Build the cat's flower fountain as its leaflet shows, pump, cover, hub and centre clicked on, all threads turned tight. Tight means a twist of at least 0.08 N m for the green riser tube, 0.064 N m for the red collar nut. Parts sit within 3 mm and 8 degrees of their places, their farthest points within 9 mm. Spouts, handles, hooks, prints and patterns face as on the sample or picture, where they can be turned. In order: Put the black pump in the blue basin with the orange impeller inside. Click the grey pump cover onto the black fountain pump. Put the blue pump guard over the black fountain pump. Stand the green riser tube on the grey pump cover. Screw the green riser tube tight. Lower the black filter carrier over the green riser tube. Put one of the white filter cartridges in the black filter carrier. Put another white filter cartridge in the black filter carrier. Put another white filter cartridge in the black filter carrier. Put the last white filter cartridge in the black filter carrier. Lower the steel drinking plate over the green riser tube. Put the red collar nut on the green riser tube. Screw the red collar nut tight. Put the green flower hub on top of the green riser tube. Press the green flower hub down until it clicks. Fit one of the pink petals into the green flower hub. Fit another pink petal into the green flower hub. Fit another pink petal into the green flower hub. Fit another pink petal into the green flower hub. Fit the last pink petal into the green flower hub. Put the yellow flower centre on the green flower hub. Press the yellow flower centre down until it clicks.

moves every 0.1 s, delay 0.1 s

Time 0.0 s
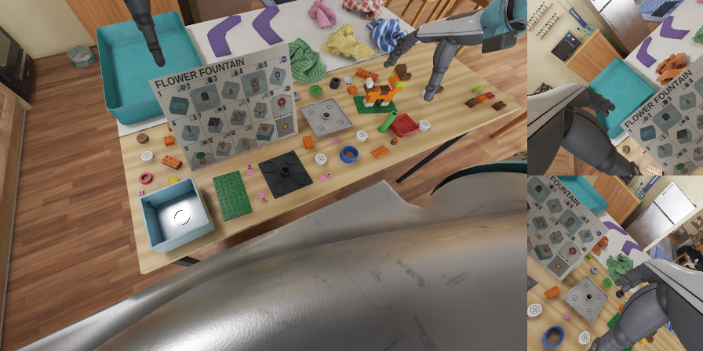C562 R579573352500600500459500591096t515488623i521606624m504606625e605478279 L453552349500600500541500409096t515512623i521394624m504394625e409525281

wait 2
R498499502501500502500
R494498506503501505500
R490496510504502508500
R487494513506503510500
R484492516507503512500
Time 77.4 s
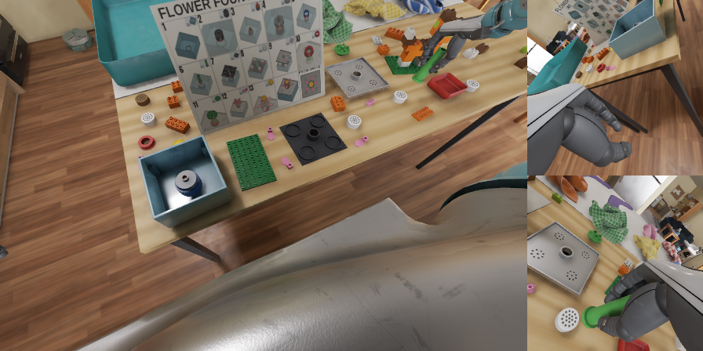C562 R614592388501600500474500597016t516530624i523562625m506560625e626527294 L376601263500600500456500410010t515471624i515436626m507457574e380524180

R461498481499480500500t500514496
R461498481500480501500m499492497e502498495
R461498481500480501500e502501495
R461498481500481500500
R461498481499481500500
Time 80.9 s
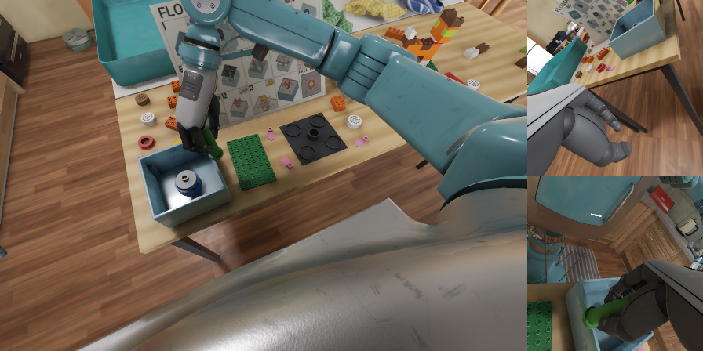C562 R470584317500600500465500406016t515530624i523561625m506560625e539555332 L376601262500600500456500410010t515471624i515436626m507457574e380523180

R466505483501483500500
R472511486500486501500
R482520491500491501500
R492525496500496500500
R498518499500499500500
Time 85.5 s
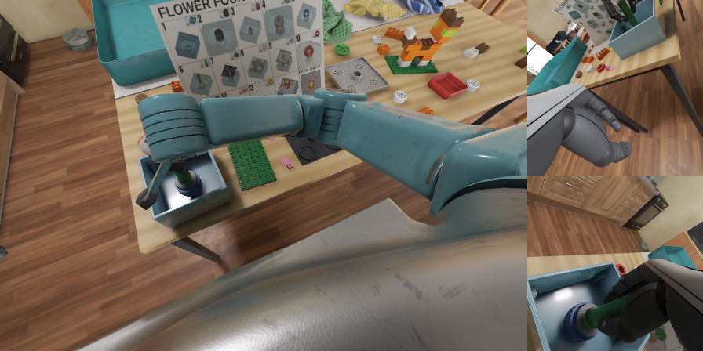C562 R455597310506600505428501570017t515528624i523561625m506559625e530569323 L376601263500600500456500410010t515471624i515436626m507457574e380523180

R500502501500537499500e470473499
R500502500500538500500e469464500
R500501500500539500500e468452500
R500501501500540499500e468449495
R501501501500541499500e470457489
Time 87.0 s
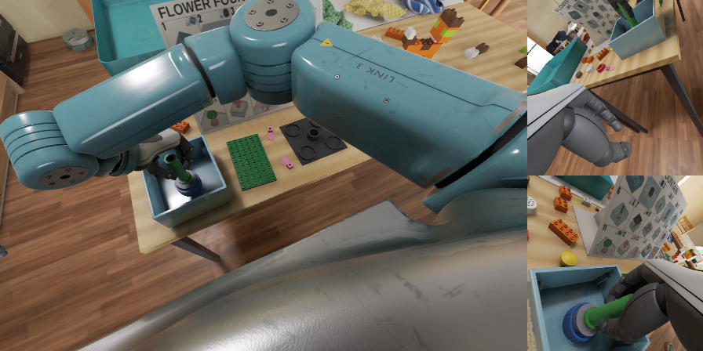C562 R455597310507600495551501586018t514527624i523561625m506560625e505538317 L376601263500600500456500410010t515471624i515436626m507457574e380523180

R500501500500498501500t500499500i500502500m500502500
R499501499500487501500t501498500i500503500m500503500e505494505
R499502500500474501500t500497500i500504500m500503500
R500501500500461501500t500497500i500504500m500504500e519500516
R500501499500452501500t500499500i500504500m500505500e528511521
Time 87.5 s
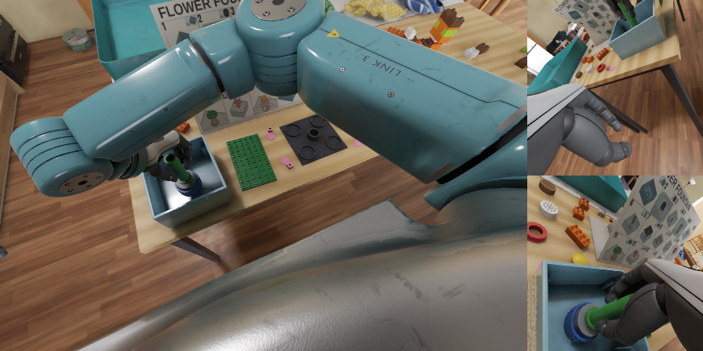C562 R455598310507600498519501598025t514524624i523565625m506564625e510537321 L376601263500600500456500410010t515471624i515436626m507457574e380523180

R500501499500448501500i500503500m500505500
R500501499500448501500t501501500e536498523
R500501499500448501500
R500501500499448501500
R500501500499448501500
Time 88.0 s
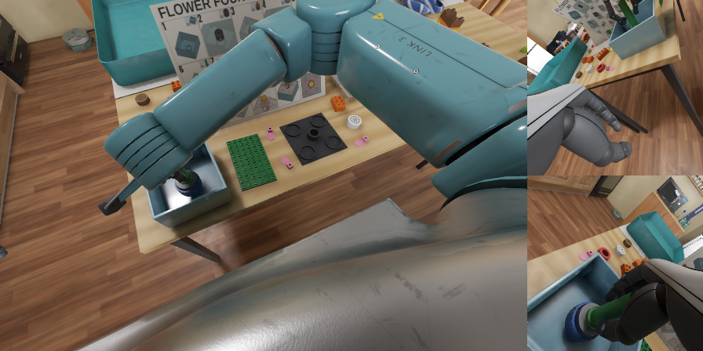C562 R455598310505600503431501573029t515525624i523568625m506568625e529536332 L376601263500600500456500410010t515471624i515436626m507457574e380523180

R500501500499448501500i500501500
R501501500499448500500
R501501500498450500500e523484505
R500501501498456500500
R499500502498462500500
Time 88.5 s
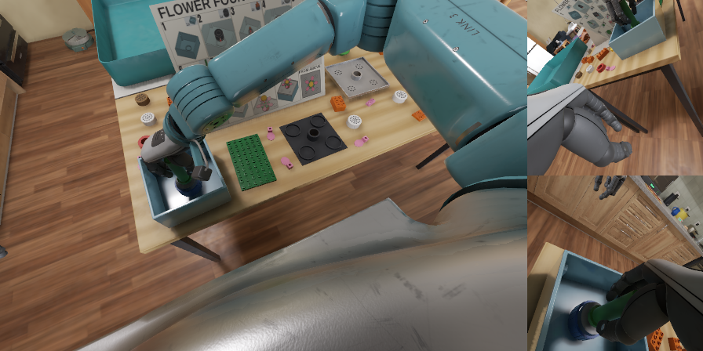C562 R455599309501600505400501491029t515525624i523569625m506569625e544531337 L376601263500600500456500410010t515471624i515436626m507457574e380523180

R499501502498466500500
R498501501499466500500
R499501500499462500500e493533498
R500501500499457500500
R501502500499453500500
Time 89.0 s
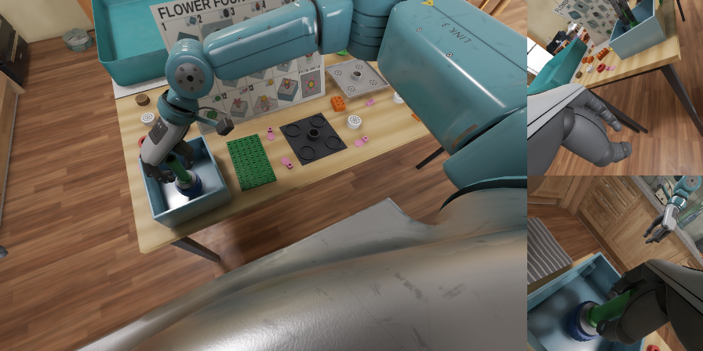C562 R455599310499600502428501431029t515525624i523569625m506569625e540540336 L376601263500600500456500410010t515471624i515436626m507457574e380523180

R500501499500449500500
R500501499500447499500
R500501499500447499500
R500501500500452499500e452495476
R500501500501460499500
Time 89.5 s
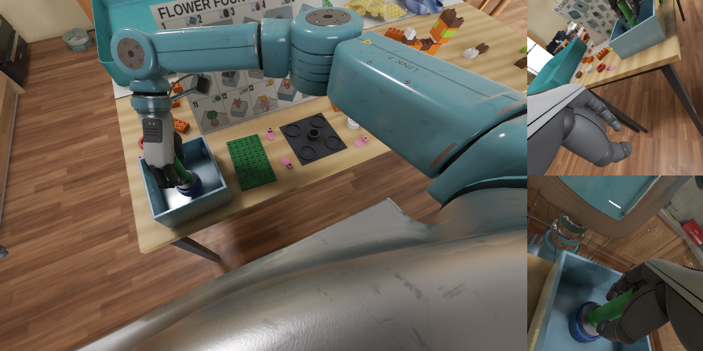C562 R455600309499600499511499401029t515525624i523569625m506569625e518545326 L376601263500600500456500410010t515471624i515436626m507457574e380523180

R500500501502472499500
R500501500501487499500
hold
hold
hold
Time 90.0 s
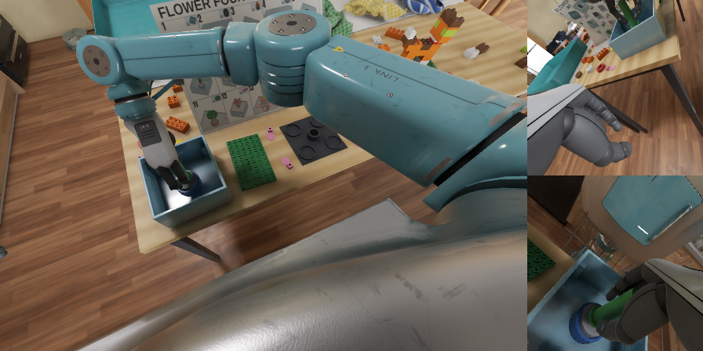C562 R455600309500600500535500406029t515525624i523569625m506569625e511543321 L376601263500600500456500410010t515471624i515436626m507457574e380523180

hold
R500500501500498500500t500502500i500499500m500498500
R500500501500497500500t500505500i500496500m500496500
hold
Rt500504500i500496500m500496500
Rt500504500i500496500m500496500
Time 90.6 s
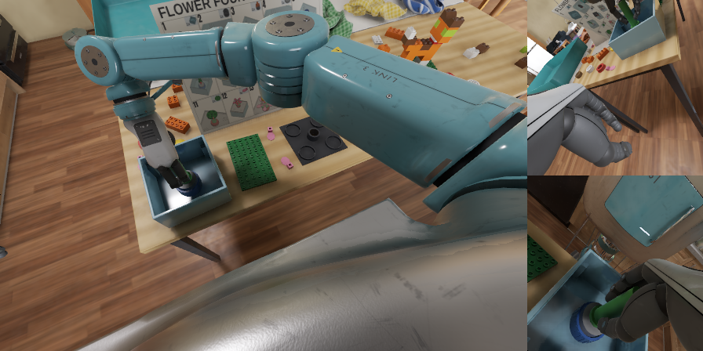C562 R455600310500600500537500407021t515529624i523565625m506565625e510543321 L376601263500600500456500410010t515471624i515436626m507457574e380523180

R500500499500501500500t500499500m500496500
R500500499500510500500i500496500m500501500
R500500500500521500500t500504499i500500499m500499500
R500500501500532501500t501510498i500500499m500498499
R500500501500539500500t501509498e537501522
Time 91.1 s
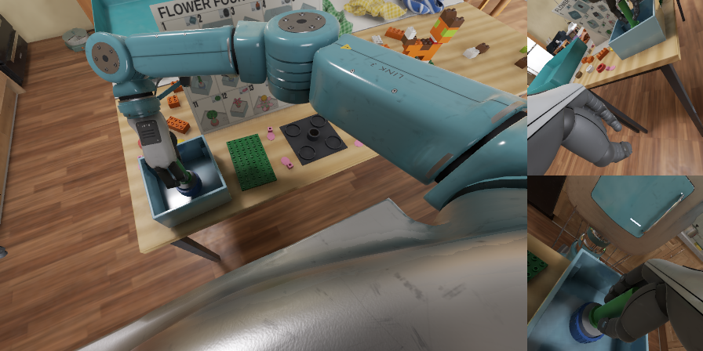C562 R455600310500600500511500401018t515530624i524563625m506563625e518545326 L376601263500600500456500410010t515471624i515436626m507457574e380523180

R500500501500542500500t501505499m500498499
R500500500500542500500i499498500
R500500500500542500500t501505499i499497500m500497499e539496515
R500500500500543500500
R500500500500542501500t501506499
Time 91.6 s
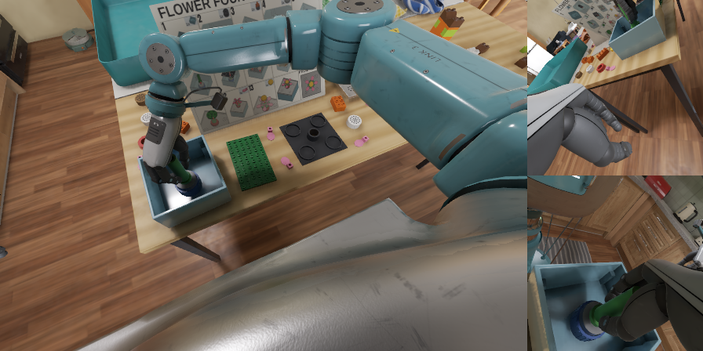C562 R455600310501600501439501421018t515531624i523564625m506563625e537543335 L376601263500600500456500410010t515471624i515436626m507457574e380523180

R500500500499541501500t501507498i500496499m500496499e524480508 L500500500
R499500500499538501500
R499500500499535500500
R500500500499533500500
R500500500500533500500
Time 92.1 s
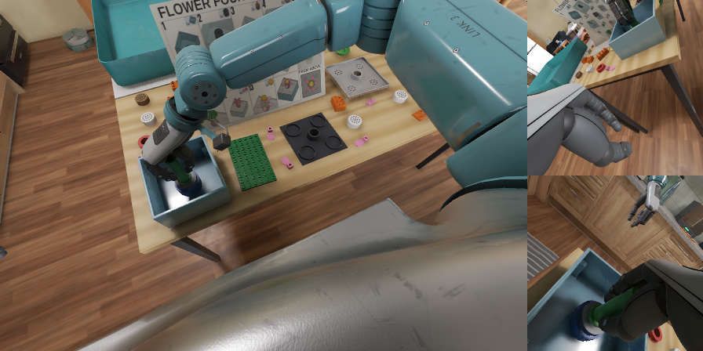C562 R455600310500600500403501476017t515531624i524563625m507562625e545532337 L376601263500600500456500410010t515471624i515436626m507457574e380523180

R500500500500536500500
R499500500500540500500
R499500500500542500500
R499500500500543501500
R499500500500543501500
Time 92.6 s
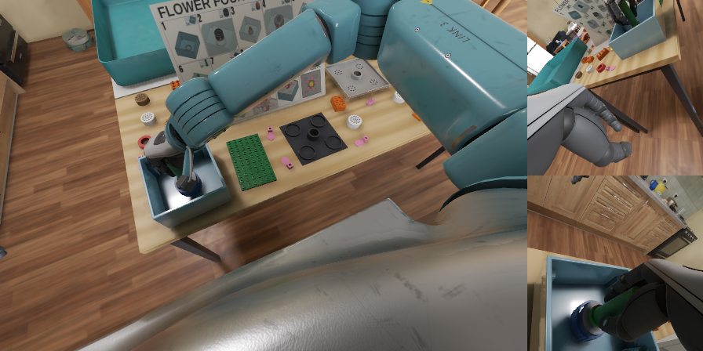C562 R455600309500600500411500545017t515531624i524563625m507562625e539537336 L376601263500600500456500410010t515471624i515436626m507457574e380523180

R499500500500543500500e468510489
R499500500500543500500t503508498
R499500501500543500500
R499500501500543499500e465511482
R499500500500543499500
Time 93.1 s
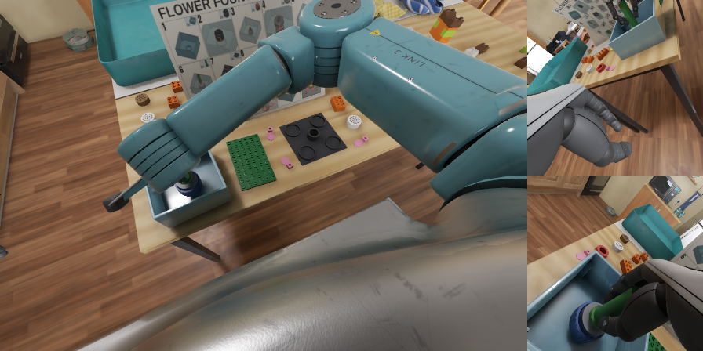C562 R455600310500600499467501594017t515530624i524562625m506562625e523544329 L376601263500600500456500410010t515471624i515436626m507457574e380523180

R499500500500543499500
R500500501500542499500e472507480
R500500501500536499500e475492484
R500500501501528500500e481485489
R500500501500517500500
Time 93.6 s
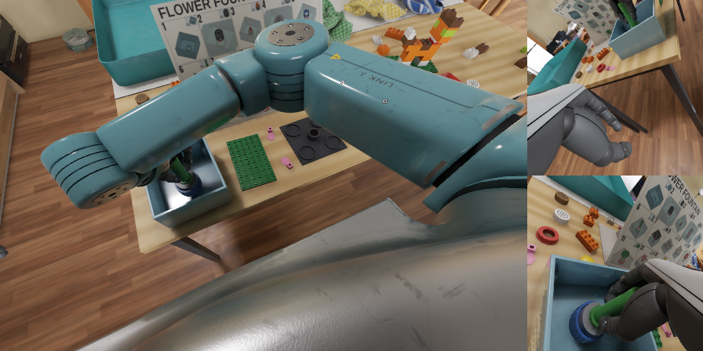C562 R455600310500600500533500594017t515530624i524562625m506562625e510544320 L376601263500600500456500410010t515471624i515436626m507457574e380523180

hold
hold
R500500501500501499500t502506499i499498500m500498499
R499500501500503499500t501502500i500499500m500499500e498496499
Rt500499500i500501500m500501500e498496499
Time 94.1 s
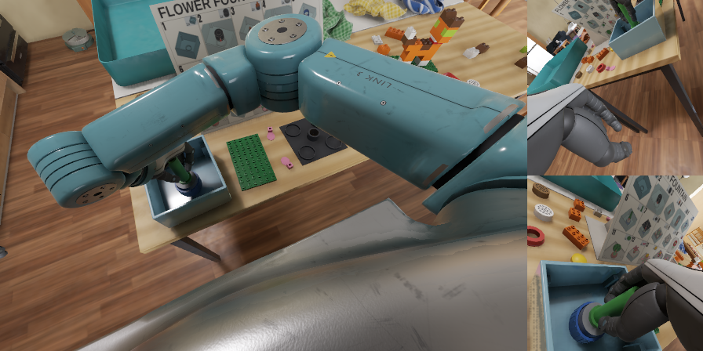C562 R455600310500600501540500592018t515529624i524562625m506562625e508543319 L376601263500600500456500410010t515471624i515436626m507457574e380523180

R500500501499498500500t500499500i500502500m500502500
R500500501499486500500t500499500i500503500m500502500
R500501500499473500500t501498500i500503500m500503500
R500501500500460500500t501497500i500503500m500503500e524500517
R500500500500450500500t500497499m500503500
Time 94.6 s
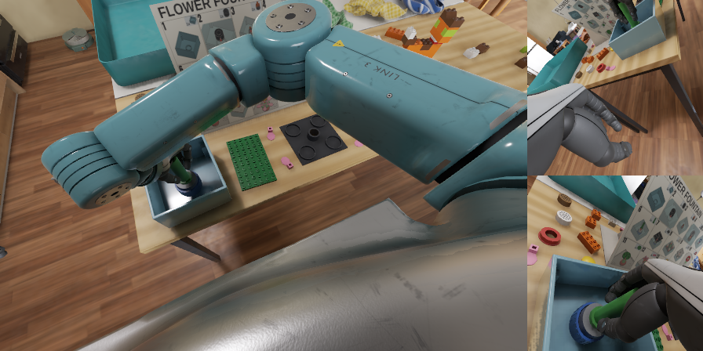C562 R455600310500600500506500600024t515526625i524566625m506565625e514542324 L376601263500600500456500410010t515471624i515436626m507457574e380523180

R501500499500445500500t500499500m500503500e540496524
R501500500500445500500i500502500
R500500500500445500500m500502500
R500500500500445500500
R500500500499444500500e539485512
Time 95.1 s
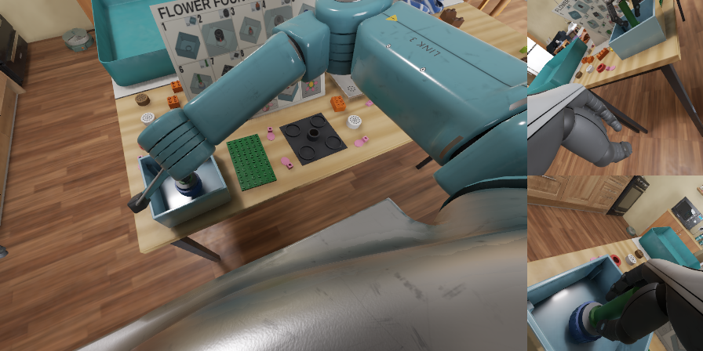C562 R455601309500600501419500559028t515525625i524568625m507569625e536538335 L376601263500600500456500410010t515471624i515436626m507457574e380523180

R500500501499446499500
R499499501499453500500
R499500501499460500500
R499500501499464500500
R499499501500466501500
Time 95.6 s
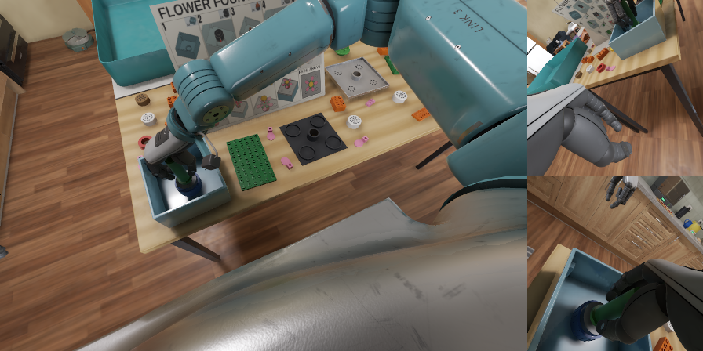C562 R455601309501600500402501480029t515525625i524568625m507569625e543530337 L376601263500600500456500410010t515471624i515436626m507457574e380523180

R498499501500465501500e498520500
R499500500500462500500e495542498
R501500500499457500500
R501500500500452500500
R500500499500447500500
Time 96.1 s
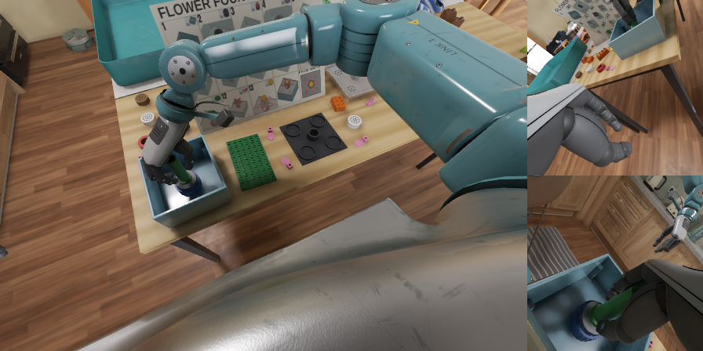C562 R455600310500600500440500420029t515525625i524568625m507569625e537544334 L376601263500600500456500410010t515471624i515436626m507457574e380523180

R500501499500444500500
R500500499500445500500
R500500499501453500500e455494477
R500500500501464500500
R500500501501479500500
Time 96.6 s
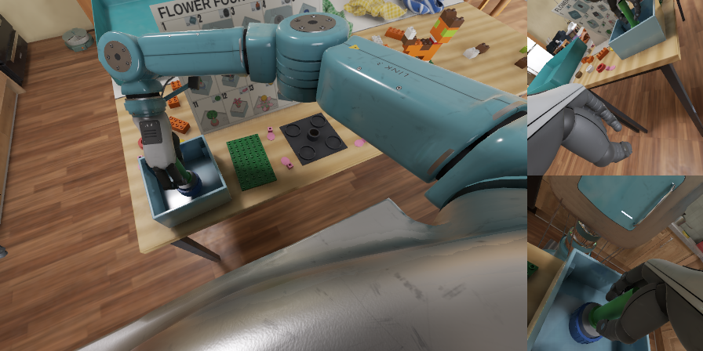C562 R455600309500600499523499403029t515525625i524568625m507569625e515545324 L376601263500600500456500410010t515471624i515436626m507457574e380523180

hold
hold
R500500501501500500500
Rt500504500i500498500m500497500
R500500500501499500500t500506500i500496500m500495500
R500500500500498500500m500495500
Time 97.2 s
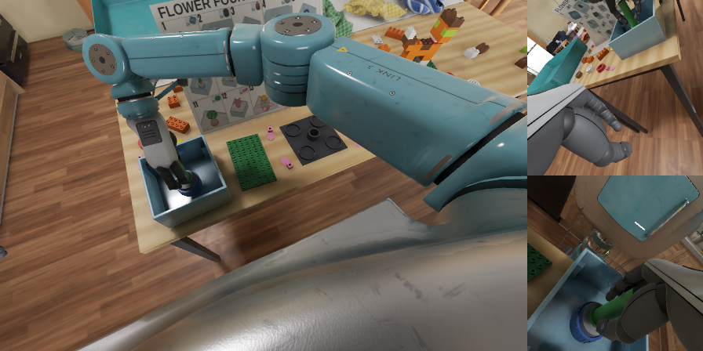C562 R455600310500600500530500404026t515527625i524568625m507568625e513544322 L376601263500600500456500410010t515471624i515436626m507457574e380523180

R500500500500498500500t500505500i500496500m500495500
Rt500499500i500496500m500495500
Ri500496501m500500499
R500500500500501500500t500503499i500501500m500499499
R500500500500510500500t500509498i500500499m500498499
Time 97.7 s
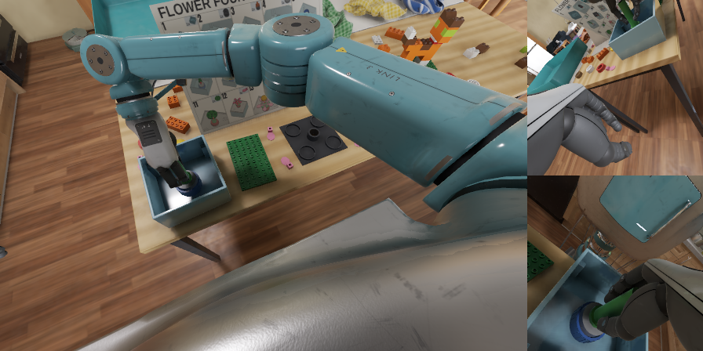C562 R455600309500600500532500405020t515528625i524563626m507563625e512544322 L376601263500600500456500410010t515471624i515436626m507457574e380523180

R500501501500520500500t500511498i499499499m500496499
R500501501500531500500t500506499m500497500e528502517
R500500500500538500500t501506499m500497499
R500500500500541500500i500497499m499496499
R500501500499541500500t501507498e538500517
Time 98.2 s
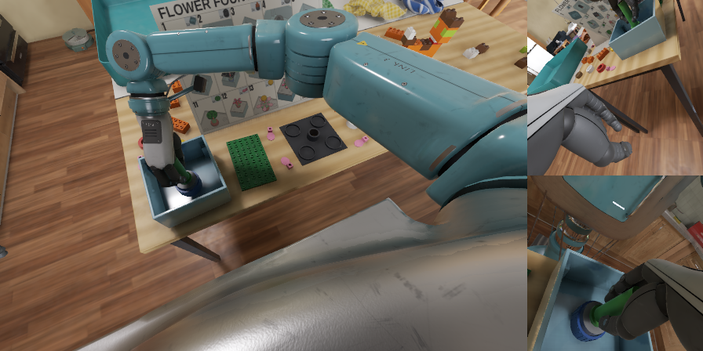C562 R455600310500600501483501401018t515531625i524564625m507563626e527546331 L376601263500600500456500410010t515471624i515436626m507457574e380524180

R500500500499541500500
R500500500500541500500
R500500500500541500500t501508498i499497499m500496498
R499500500500540501500e522481507
R499500500499537501500i499496499
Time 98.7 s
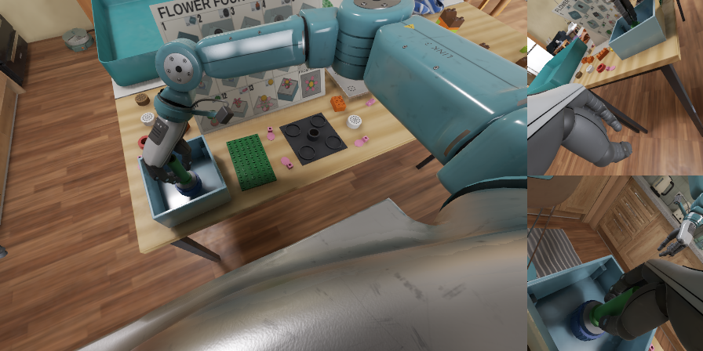C562 R455600310501600501421501439017t515531624i524563625m506562625e543540336 L376601263500600500456500410010t515471624i515436626m507457574e380523180

R499500500499534501500
R499500500499533500500
R499500500500534499500
R499500500500537500500
R499500500500540501500
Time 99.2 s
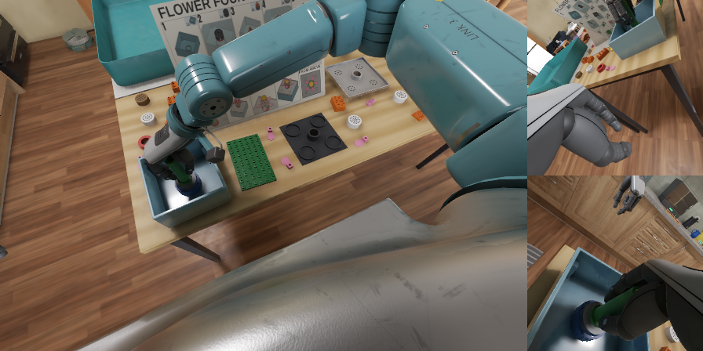C562 R455601310501600500400501496017t515531624i524563625m506562625e545536337 L376601263500600500456500410010t515471624i515436626m507457574e380523180

R499500501500541501500
R499500501500541500500
R499500501500542500500e472510492
R499500501500542500500
R499500501501542500500
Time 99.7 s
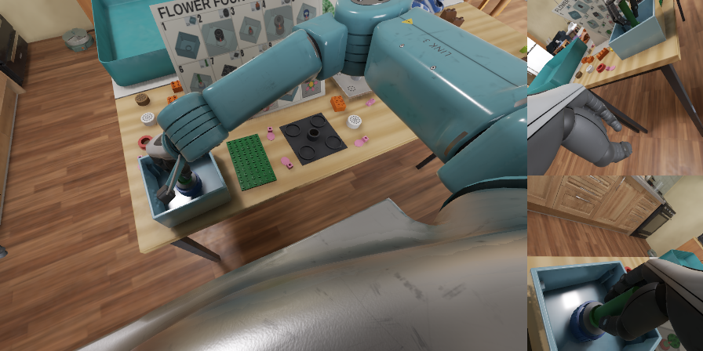C562 R455600309500600499424500565017t515531625i524562625m506562625e534543334 L376601263500600500456500410010t515471624i515436626m507457574e380523180

R499500501501542499500e465511484
R499500501500542499500
R500500501500542500500t503509498m500497500e467506481
R500500501500542500500
R500500501501541499500e471502481
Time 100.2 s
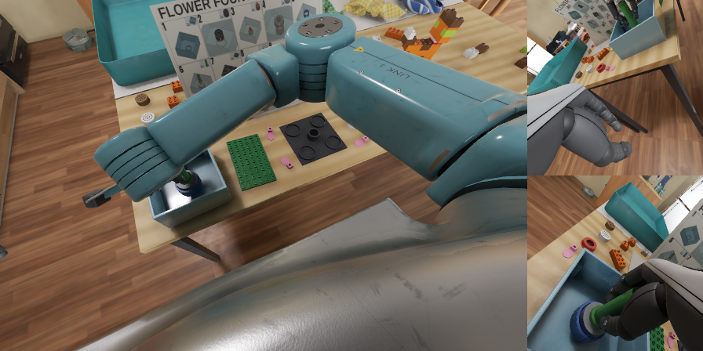C562 R455601310499600499488500599017t514530625i524562625m506562625e517548325 L376601263500600500456500410010t515471624i515436626m507457574e380523180

R500501501500535499500e474491484
R500500501500528499500e481485489
R500500501500516499500
R500500501500506499500
hold
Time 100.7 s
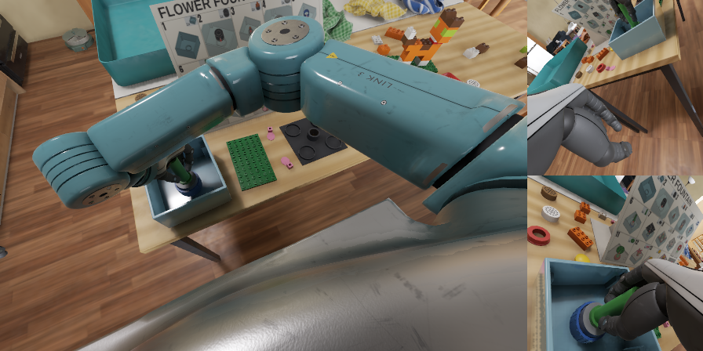C562 R455600310500600500535500594017t515530625i524562625m506562626e509545320 L376601263500600500456500410010t515471624i515436626m507457574e380523180

hold
R500500501499502500500t501505499i500499500m500499499e499496500
R500500501499503500500t499500500i500499500m500499500
Rt500499500i500501500m500501500
R500501501500499499500t501498500i500502500m500502500
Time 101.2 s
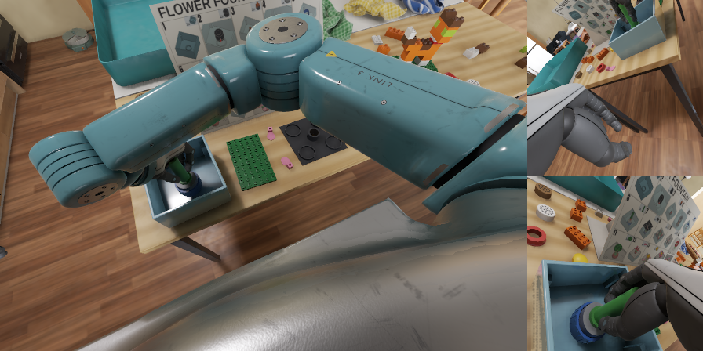C562 R455600310499600500538500592019t514528625i524562625m506562626e509544320 L376601263500600500456500410010t515471624i515436626m507457574e380523180

R500501501500487499500t501498500i500503500m500503500
R500501500500473500500t501498500i500504500m500503500
R501500500499459500500t500496500i500504500m500506500e526500519
R500500499499450500500t500497499
R500500500500445500500t500499499m500503499e540496524
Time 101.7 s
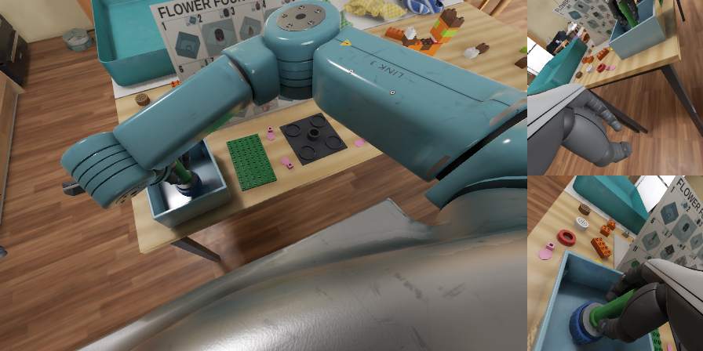C562 R455601310500600499484501599029t515524625i524568625m506568626e518542326 L376601263500600500456500410010t515471624i515436626m507457574e380523180

R500500500500444500500i500501500
R501500500500445500500
R501500500500445500500e544487516
R500500500499445500500
R500500501499446500500
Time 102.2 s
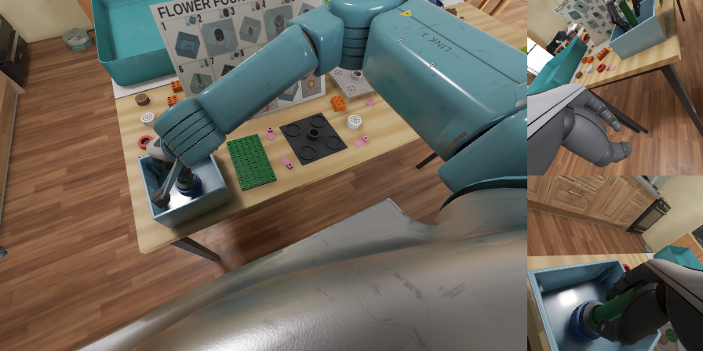C562 R455601309501600501408501539029t515525624i524568625m506569625e540537336 L376601263500600500456500410010t515471624i515436626m507457574e380523180

R500500501499452500500e516480504
R499499501499459500500
R498499502499464500500
R498499501499466501500
R499499501500465501500e497525499
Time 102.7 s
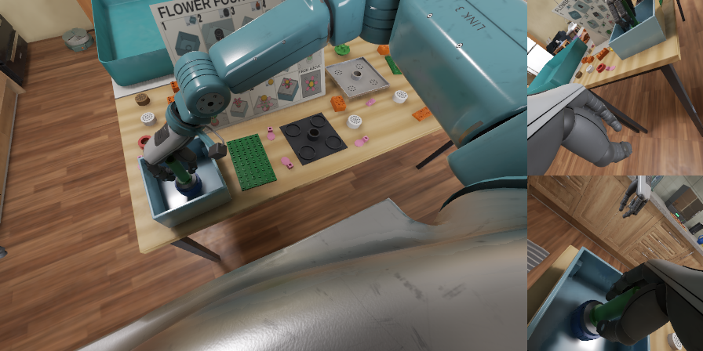C562 R455600310501600500406501466029t515525624i524568625m506569625e543531337 L376601263500600500456500410010t515471624i515436626m507457574e380523180

R500500500500461500500e492544496
R501501499500456500500
R500501499500450500500
R499500500500446500500
R500500499500445500500
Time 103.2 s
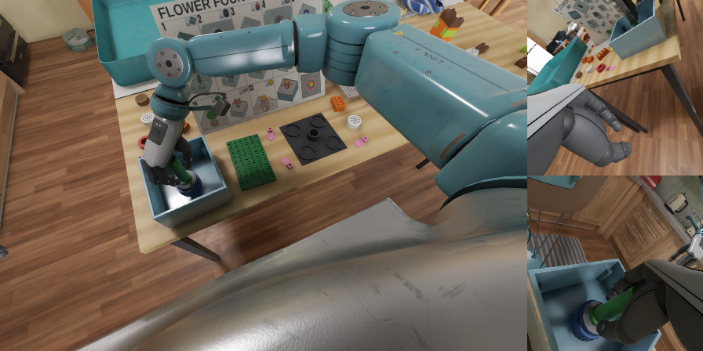C562 R455601310500600500461500408029t515525624i524568625m506569625e531546332 L376601263500600500456500410010t515471624i515436626m507457574e380523180

R500500499500446500500e450497476
R500500500501454500500
R500500501501465500500
R500500501501480500500
hold
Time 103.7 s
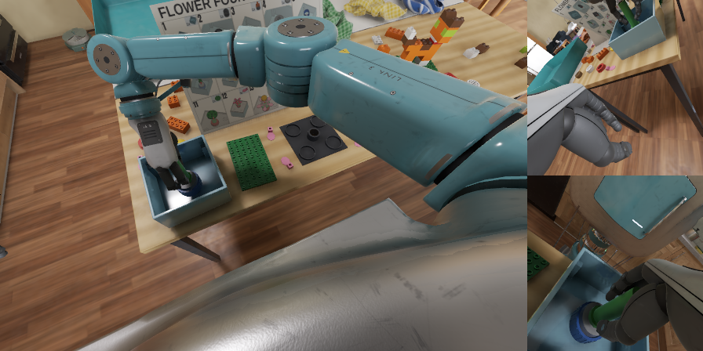C562 R455601309500600499531499405029t515525624i524568625m506569625e512545322 L376601263500600500456500410010t515471624i515436626m507457574e380523180

hold
hold
hold
R500500500501499500500t500502500i500498500m500498500
R500500500501498500500t500504500i500496500m500496500
R500500500500498500500
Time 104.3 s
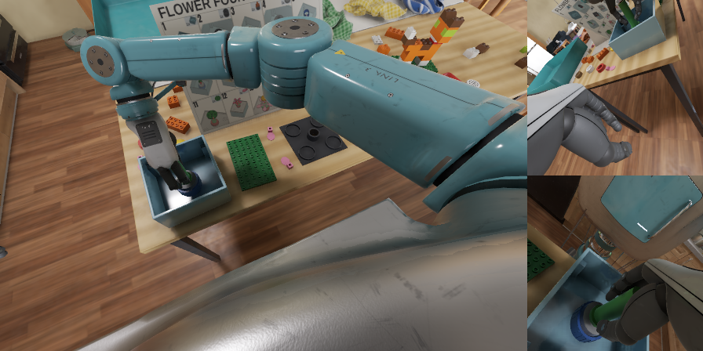C562 R455601310500600500533500406026t515526624i524567625m506567625e512545322 L376601263500600500456500410010t515471624i515436626m507457574e380523180

R500500500500499500500t500503500i500496500m500496500
Rt500503500i500496500m500496500
R500500500500502500500t500503500i500496500m500496500
R500500500500510500500t500498500i500501500m500496500
R500501500500520500500t500501500i500499500m501500500e518500513
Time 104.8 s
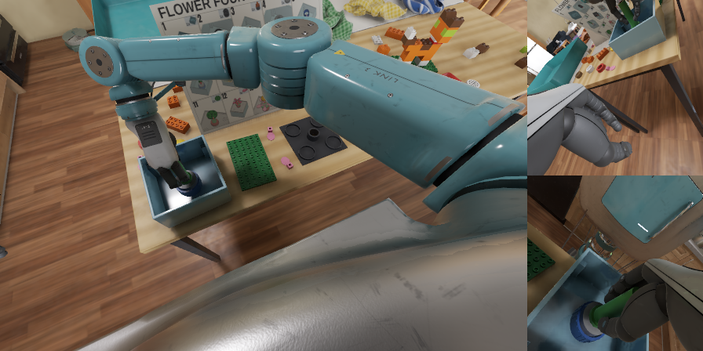C562 R455600310500600500529500404019t515528624i524563626m506562625e513545322 L376601263500600500456500410010t515471624i515436626m507457574e380523180

R500501501500531500500t501506499i499497499m500499499
R500500501500538500500t501508498m500499499
R500499501500542500500i499496499m500497499
R500500501500542500500e540499517
R500500500499542501500t500504499
